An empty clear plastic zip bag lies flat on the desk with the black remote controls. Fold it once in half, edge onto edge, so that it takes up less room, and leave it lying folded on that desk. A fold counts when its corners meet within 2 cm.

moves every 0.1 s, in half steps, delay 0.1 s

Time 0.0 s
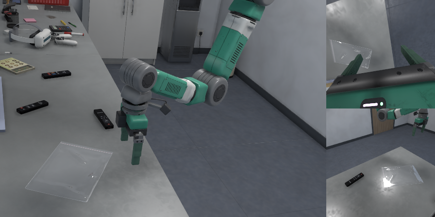C527 R494654482500600500533500406110e550622541

hold
B505500500
B517500500
B533500500
B546500500
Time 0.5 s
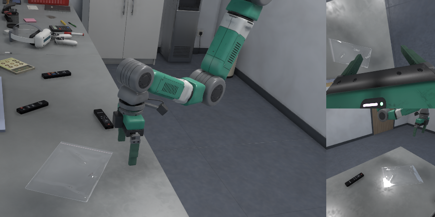C527 R490654480500600500533500406110e548623540

B554500500
B555500500
B549500500
B538500500
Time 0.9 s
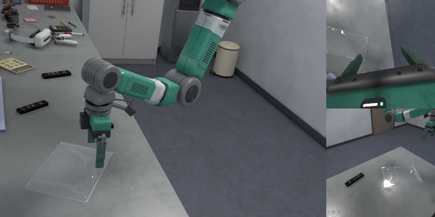C527 R468653473500600500533500406110e527622533

B522501501
hold
hold
hold
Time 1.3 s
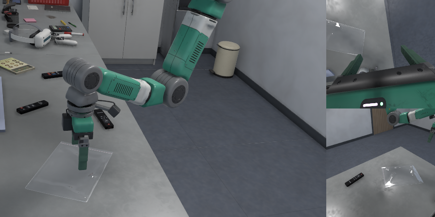C527 R461654470500600500533500406110e517622529

hold
hold
hold
R494524521500504500460
R489548544500510500460
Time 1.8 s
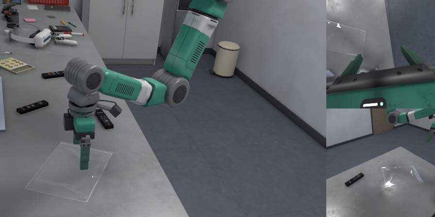C527 R461654470500600500533500406110e518622530

R484570568500514500460
R481574573500516500460
R481576580500518500460
R480572581500518500460
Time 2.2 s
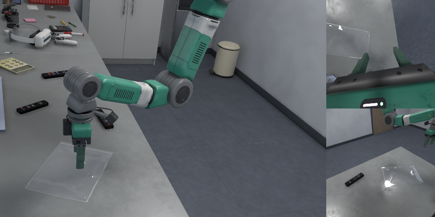C527 R458665481500600500525500403070e522625536

R480570586500518500460
R478566590499518502500
R478564590501520503460
R476560593502520501470
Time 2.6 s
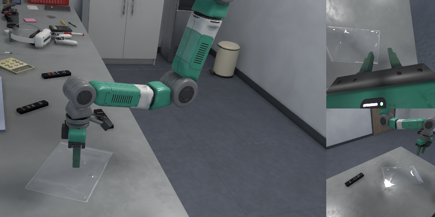C527 R454679497500600500513499401030e527628544

R474554592500520500500
R474552597500522500500
R476550598500522500500
R478546594502520501500
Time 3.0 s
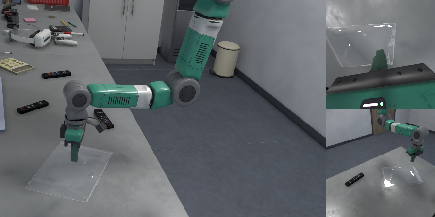C527 R449690516500600500499500400000e529629548

R479538588502518501500
R481530575501516503500
R488518547499510502500
R496506518500504500500
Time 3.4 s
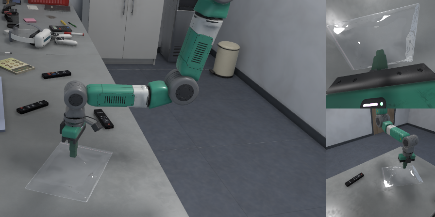C527 R445698533500600500486500401000e529629550

hold
hold
R500500500
R500512500
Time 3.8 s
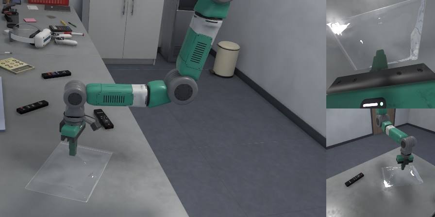C527 R445699535500600500484500401000e529629551

R500530500
R501544498500502500500
R501548498
R501544498
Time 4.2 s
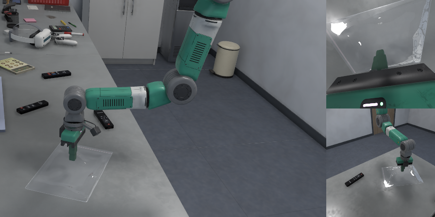C527 R445705535500600500484500401000e528629550

R500538500
R500532500
R500526500
R500522500
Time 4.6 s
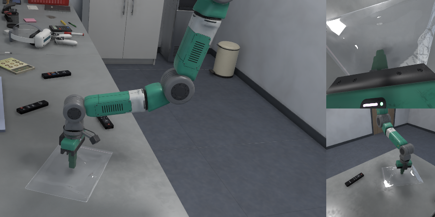C527 R445713535500600500483500401000e526628550

R500520500
R500514500
hold
hold
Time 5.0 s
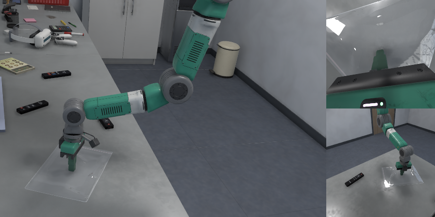C527 R444715535500600500483500401000e525628549

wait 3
R511504501500492500500
R517504502500484500500
R528504503500474500500
R534504503500468500500
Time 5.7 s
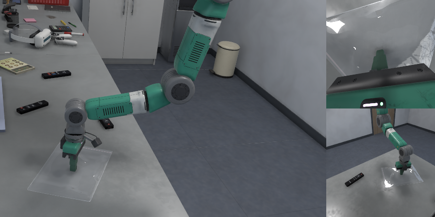C527 R446715535500600500490500400000e526628550

R538504503500464500500
R541504503501462498500
R543504503501460498500
R543504503500458500500
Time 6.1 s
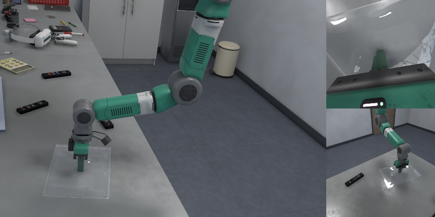C527 R453715536500600500514500401000e533629552

R543504503500458500500
R543504503500458500500
R543504503501458498500
R542504505501458498500
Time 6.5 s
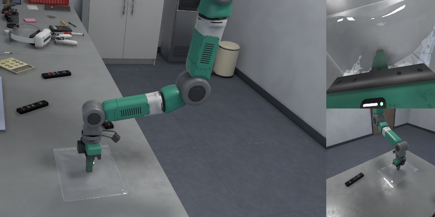C527 R460715536499600500541500409000e540630555

R543504503500458500500
R543504503500458500500
R545504504501458498500
R543504503501460498500
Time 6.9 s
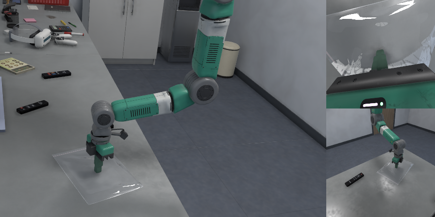C527 R468715537499600500564500423000e547630558

R541504503500460500500
R543504503500458500500
R543504503500458500500
R543504503501458498500
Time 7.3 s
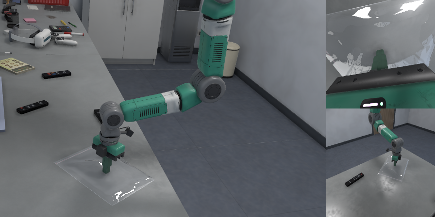C527 R475715538499600500583501444000e553629562

R543504503499458497500
R543504503499458497500
R542504505500458500500
R542504505500458500500
